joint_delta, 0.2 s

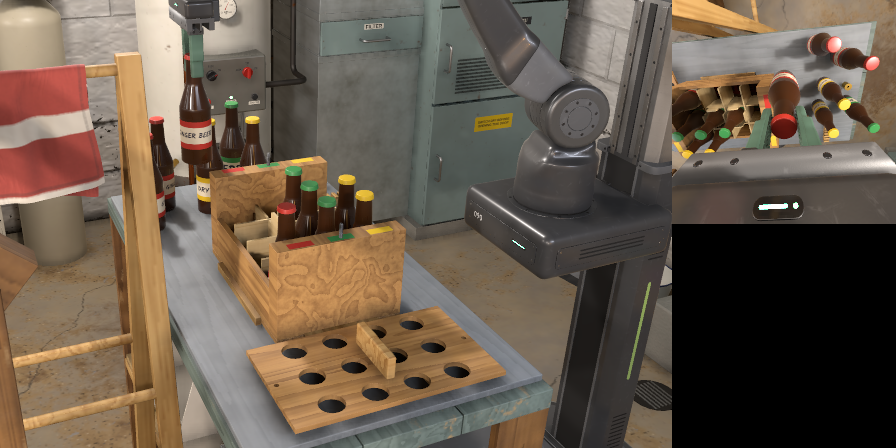R joints 16 49 38 0 93 -16, 670 -248 352, -1 0 -100, 0 -100 0, 29. Torso joints 528. Base. Camera 1050 1099 741, -39 -81 -44, -90 43 3

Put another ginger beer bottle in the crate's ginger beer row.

R468462521500516531471 B500500500
